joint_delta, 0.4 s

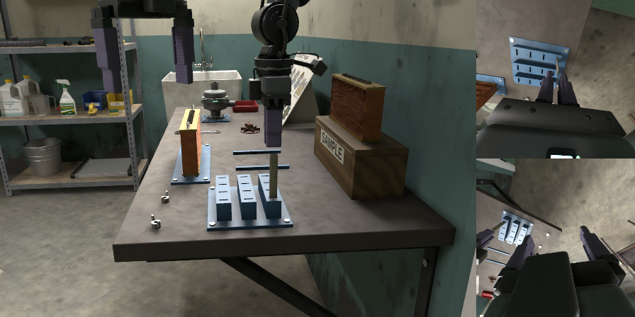R joints 16 -8 -32 86 7 -104 25, 464 2 315, 0 0 -100, 0 -100 0, 94. L joints 52 40 -91 76 -57 -21 -9, 436 270 171, 0 0 -100, 77 -64 0, 15. Torso joints 760. Base. Camera 903 -254 374, -69 64 -33, 68 73 -2

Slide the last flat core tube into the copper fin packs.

R500500501500500500500500 L482470491438536510467500 B500500500
